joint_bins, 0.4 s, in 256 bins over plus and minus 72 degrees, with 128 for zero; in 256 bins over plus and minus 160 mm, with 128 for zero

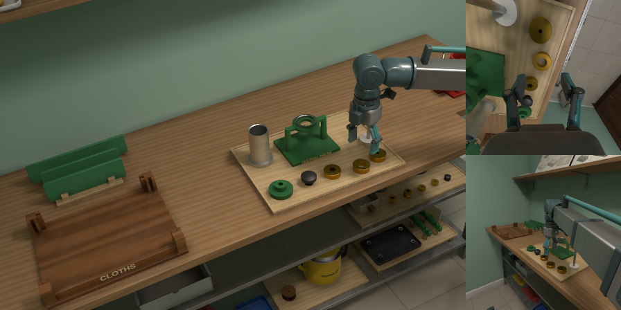R joints 24 99 120 156 0 -99 -38, 716 -292 107, 0 0 -100, -25 97 0, 64. Torso joints 613. Camera 1422 634 1035, -26 -73 -63, -91 41 -10

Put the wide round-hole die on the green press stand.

128 124 127 127 128 132 126 170 128
